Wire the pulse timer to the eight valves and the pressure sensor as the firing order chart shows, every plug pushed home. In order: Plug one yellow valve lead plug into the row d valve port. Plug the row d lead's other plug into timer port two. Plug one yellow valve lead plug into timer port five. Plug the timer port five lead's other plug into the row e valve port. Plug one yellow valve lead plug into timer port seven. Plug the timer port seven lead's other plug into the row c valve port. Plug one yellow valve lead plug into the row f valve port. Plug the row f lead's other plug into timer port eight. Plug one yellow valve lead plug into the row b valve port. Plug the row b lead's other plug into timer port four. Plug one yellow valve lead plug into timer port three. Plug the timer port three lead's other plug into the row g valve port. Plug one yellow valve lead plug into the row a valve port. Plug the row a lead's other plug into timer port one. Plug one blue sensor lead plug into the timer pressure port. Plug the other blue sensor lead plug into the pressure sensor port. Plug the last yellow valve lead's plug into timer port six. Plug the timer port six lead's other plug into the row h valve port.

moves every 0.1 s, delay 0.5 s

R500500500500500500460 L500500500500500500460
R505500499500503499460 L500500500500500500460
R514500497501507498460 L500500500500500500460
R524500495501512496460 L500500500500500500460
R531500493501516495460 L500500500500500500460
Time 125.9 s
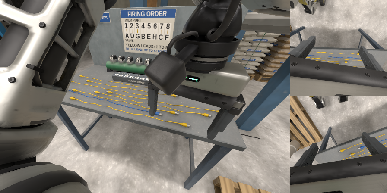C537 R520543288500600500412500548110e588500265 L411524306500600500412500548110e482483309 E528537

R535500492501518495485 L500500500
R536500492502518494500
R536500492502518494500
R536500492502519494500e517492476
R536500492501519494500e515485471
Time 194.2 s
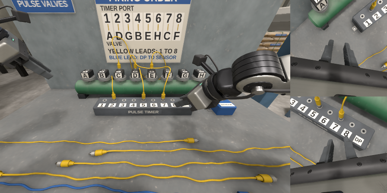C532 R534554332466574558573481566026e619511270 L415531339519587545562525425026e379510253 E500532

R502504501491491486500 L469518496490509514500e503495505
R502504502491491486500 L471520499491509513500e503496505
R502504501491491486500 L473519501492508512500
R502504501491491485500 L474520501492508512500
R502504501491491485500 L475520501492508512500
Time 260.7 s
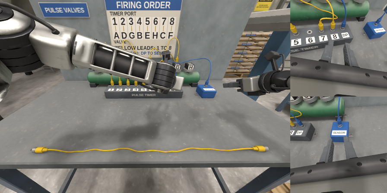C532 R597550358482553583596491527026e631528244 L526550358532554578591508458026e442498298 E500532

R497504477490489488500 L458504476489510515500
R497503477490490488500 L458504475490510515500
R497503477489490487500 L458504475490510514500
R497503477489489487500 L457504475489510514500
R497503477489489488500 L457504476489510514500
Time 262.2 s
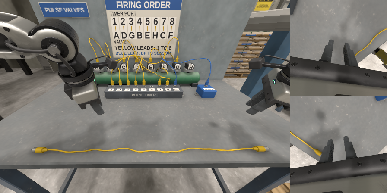C532 R592555320502595530544472585026e631523247 L459555319499597524539523411026e397495272 E500532

R499502478490490487500 L457502477490510514500e487509484
R500507480489489487500 L462507480490509513500
R500514485489489488500 L470514484491508512500
R501520490490491489500 L480519489493506510500
R502522494492493490500 L489521494495504507500
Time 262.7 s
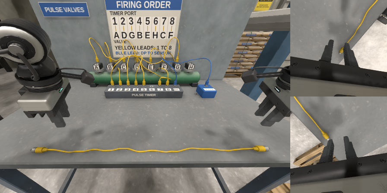C532 R592556308520597513521482596026e629518249 L436556306477597509517513402026e388499263 E500532

R501517497495495494500 L495517498497503504500
R500509499498497498500 L499509499
R500502500
R500500500500500500500
hold
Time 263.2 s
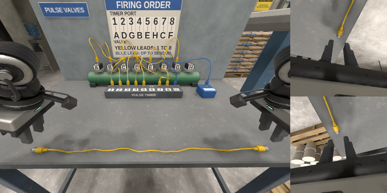C532 R592562300539592502503497600026e627516254 L423562299460592500503502400026e384503260 E500532

R502504500 L498504501
R505512500500501500500 L495512501
R507520500 L492520501
R507524500 L491524501
R505523500 L493523501
R503519500 L497519500
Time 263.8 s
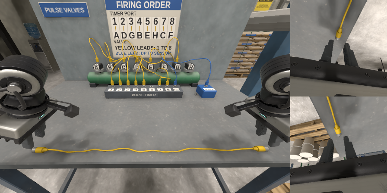C532 R592565300542591501499500600026e627516256 L422566298458591500501500400026e384505261 E500532

R501512500 L499512500e499508503
R500505500500500500500 Le499505501
L500501500
hold
R500499500500500500474 L501500500500500500474
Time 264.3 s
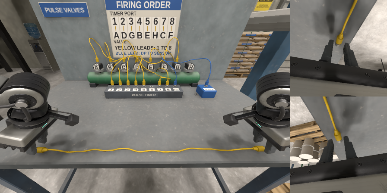C532 R595575300542591500500500600026e628521255 L418575299458591499501500400026e382510261 E500532

L500500500
R500500500
hold
hold
hold
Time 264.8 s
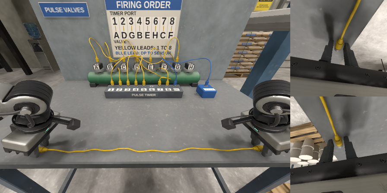C532 R596578300542591500500500600026e628521255 L418578299458591500501500400026e382512262 E500532

R499489500 L501488500
R497477500e498490500 L503477500
R497472500 L503472500
R498474500 L503475500
R498484500 L502484500
hold
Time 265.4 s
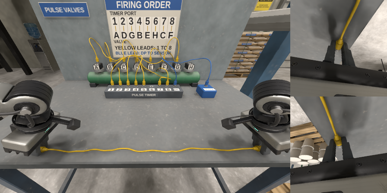C532 R596578300542591500500500600016e628521255 L418578299458591499501500400016e382512262 E500532

R500500500
L500500500
B501500500
B509500500
B521500500
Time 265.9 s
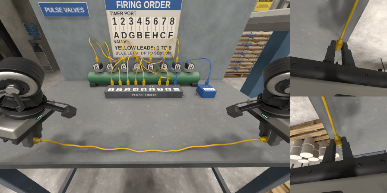C532 R594566300542591500499500600016e627517255 L420566299458591500501500400016e382508260 E500532

B529500500
B524500500
B511500500
hold
hold
hold
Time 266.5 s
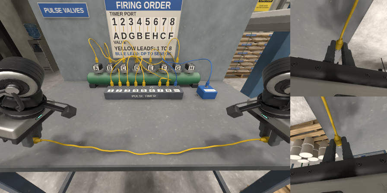C532 R594566300542591501499500600016e627517257 L420566299458591500501500400016e382508262 E500532

hold
hold
R502493509503502503500 L506493509502498497500
R504485518505505506500 L514485518504496493500
R506479527508508510500 L521479527507493490500
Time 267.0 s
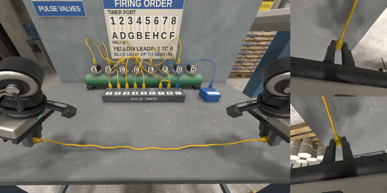C532 R594566300542591500500500600016e627517255 L420566299458591500501500400016e382508260 E500532

R507475534510510512500 L524475533508492488500
R508472537511511512500 L526473537509492486500
R509472538511510512500 L527472537509492486500e513486510
R509472537511510512500 L527472537509491486500
R509472537511511513500 L527471537509491486500
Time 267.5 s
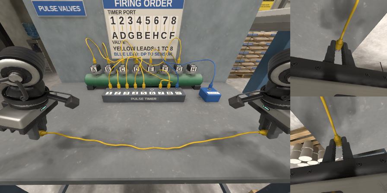C532 R596561307535594504507494600016e628517254 L425561306466594503507505400016e385505263 E500532

R508471538511511513500e494489508 L526472537509492486500
R508471538511510512500e493488509 L526471538510492487500
R508471537511510512500e492489510 L526471537510491487500
R509471537511511512500 L526471537509491487500
R509471538512511512500 L526471538509491486500
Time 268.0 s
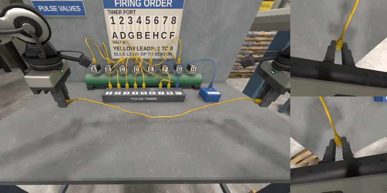C532 R600546327514597518530479593016e626513257 L439546325489598514526517405016e392499269 E500532

R509471538511510512500 L526472539509491486500
R509474537511510513500 L525474540509492486500e519494514
R509476537511511513500 L525476542510492487500
R510479536511511512500 L525479545510491487500
R509482535511511512500 L524482548510491486500
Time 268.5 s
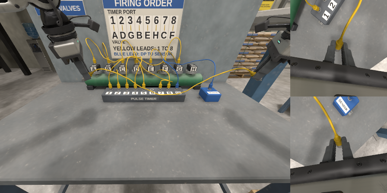C532 R604531345498594533551472582016e622508261 L452532343507596528544523413016e399495275 E500532

R509484534512511512500 L524485550509491486500
R509486534511511512500 L524487551509491487500
R504488535511511513500 L526490548510491487500
R497490536511511513500 L528495543510491486500
R486491537511511512500 L532502532510492486500
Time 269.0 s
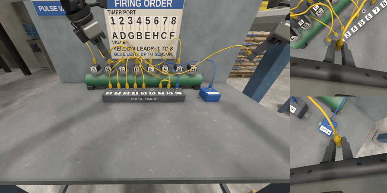C532 R610518366484582554573473562016e615505272 L466518369526584548564522427016e413493286 E500532

R475492538511510512500 L537509521510492487500
R463495537510509511500 L539516508509492488500e506499501
R456498535509509510500 L540522498507493489500
R453500534508508509500e483500514 L539525492507493490500
R454503533508507509500e481499515 L538528489506494491500
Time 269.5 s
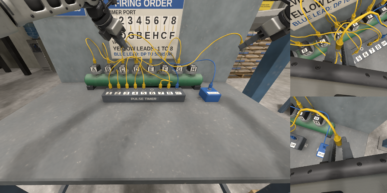C532 R611512383480567571588481543016e610506279 L479514391535569564579515440016e426497294 E500532

R461511530507506508500 L532534487505495492500
R469518526506505506500 L525541485504496493500e512501503
R479527521504504504500 L518547483502497495500e501515509
R487534517502502502500 L510550482501498497500e493526513
R495535512501501501500 L504544485501499498500e490527512
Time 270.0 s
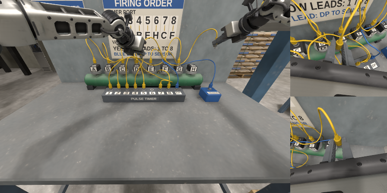C532 R589511403481551584596493526016e602507287 L500524392538551578588506453016e431497296 E500532

R499530508 L502536488e492523509
R500517504 L500521492
R500507502 L500508497
hold
hold
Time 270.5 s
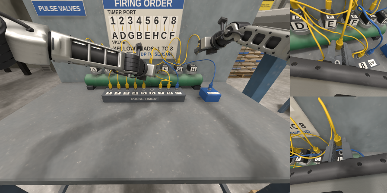C532 R577526415484543589598500518016e594513295 L511549383538543582591500458016e433503299 E500532

L500500500
hold
R500499499 L500500499
hold
hold
hold
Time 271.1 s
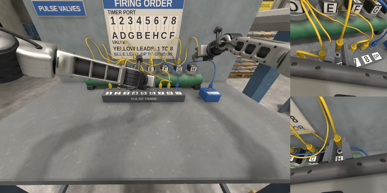C532 R577530416484542589598500518016e593516296 L511555381538543582591500458016e432506301 E500532

R497507500 L502507499
R495513500 L505513498501500499500
R496515500 L505515499
R498512500 L502513499
R500511499 L501510499
R500511500 L500510500e502505502
R500513500 L500513500
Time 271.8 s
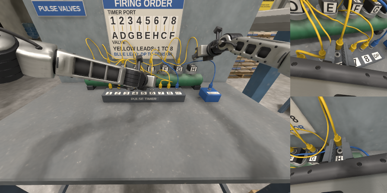C532 R576532416484542589598500518016e594516296 L511557381538543582591500458016e432509302 E500532

R500516500498500500500 L500516500
R500520500 L500519500
R500522500 L500521500
L500521501
R500520501 L500516500
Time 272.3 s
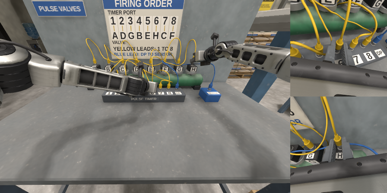C532 R575536416484541590598500518016e595517296 L512561381538540583591500458016e433513303 E500532

R500512501 L500508500
R500504501 L500500500
R500502500 L500499500e503488497
L500498500e503491498
Le501498500
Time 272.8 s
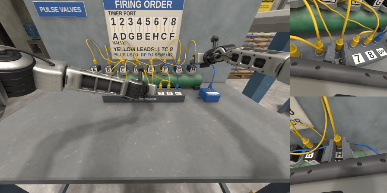C532 R575537417484538591598500518016e596518296 L512563381538538584591500459016e432516305 E500532

hold
hold
R500489500 L500498500500500500510
R500476498
R501468487
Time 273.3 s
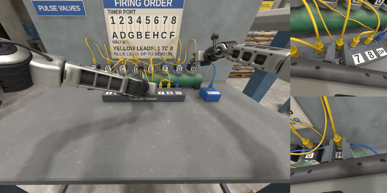C532 R575537416484542589598500518016e595517295 L512563381538542583591500458016e433512303 E500532

R502477477499500500500
R504498475
R502518481
R500525494
R499520506
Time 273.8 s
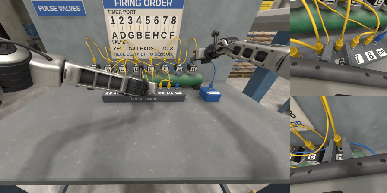C532 R575530415484542589598500518016e596514294 L512562381538542583591500458026e433512303 E500532

R499512515
R500504519
R499500520
R499500520
R499500520
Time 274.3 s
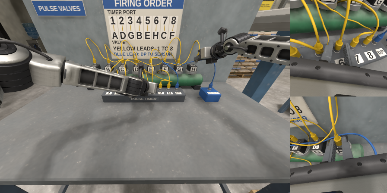C532 R576534407484543589598500518016e603513289 L512562381538542583591500458026e433512303 E500532

R500500517
R500501511
hold
hold
hold
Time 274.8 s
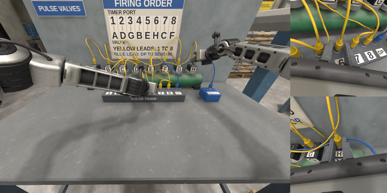C532 R576535417483543589598500518016e592518298 L512562381538542583591500458026e433512303 E500532

R499499492501500500500
R499499485502500500500
R500504487 L500500499
R499509494
R499512499
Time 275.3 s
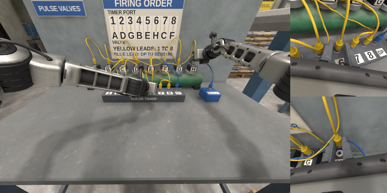C532 R576536421484543589598500518016e587520300 L512562381538542583591500458026e433512303 E500532

R500517500
R500520500
R500523500
hold
R500518501
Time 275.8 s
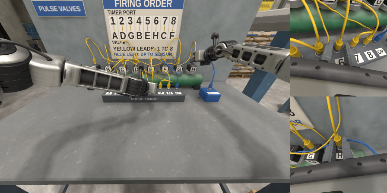C532 R575536416484540590598500518016e596518295 L512562380538542583591500458026e433512303 E500532

R500509501
R500501500
R500499500
hold
hold
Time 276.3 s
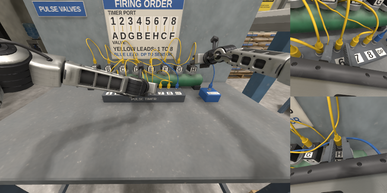C532 R575538416483538591598500518016e597519295 L512562381538542583591500458026e433512303 E500532

hold
R500499500500500500510
hold
hold
hold
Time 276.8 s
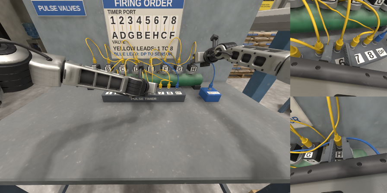C532 R575538416484541590598500518016e595518295 L512562380538542583591500458026e433512303 E500532

R501499498 L499499499
R502495489e511489490 L495495490
R504489478e521483481 L491489480
R507483466e529479471 L486483469
R508482457e533480464 L482481462
R508481453499499500500e532484461 L478479459499500501500
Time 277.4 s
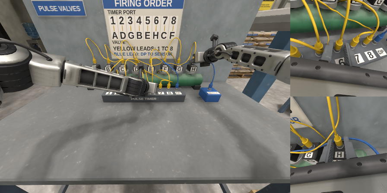C532 R575538416484541590598500518026e595518296 L512562380538542583591500458026e433512303 E500532

R507482453498498499500 L474479461499501502500
R505487455496496496500 L467481468497502504500e467477470
R503492456494495494500 L460484475495504506500e465477464
R501497459493493492500 L455486483494505509500e461486462
R500501462492492491500 L452488488494506510500e459500464
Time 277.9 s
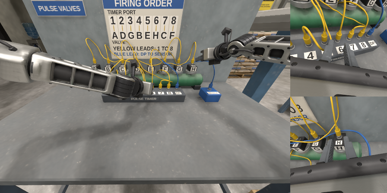C532 R578530400484541590598500518026e607510284 L505555366538542583591500458026e423506298 E500532

R499503463492492490500 L450489491493507511500e460509465
R499502463492492490500 L450488492493507511500e464514467
R500502463491491490500 L451488491493507510500e469517470
R501502463491491490500 L450488491493507510500
R500502463491491490500 L450489491493506511500
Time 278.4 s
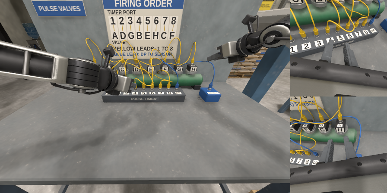C532 R580526375480552583596491528026e621508264 L483545351538553576587507452026e400496278 E500532

R500502465491492490500 L452488491493506510500
R501502470493493492500 L459490493494505509500
R500501477495495494500 L468493495495504507500
R501501487496497496500 L483496497
R500501496
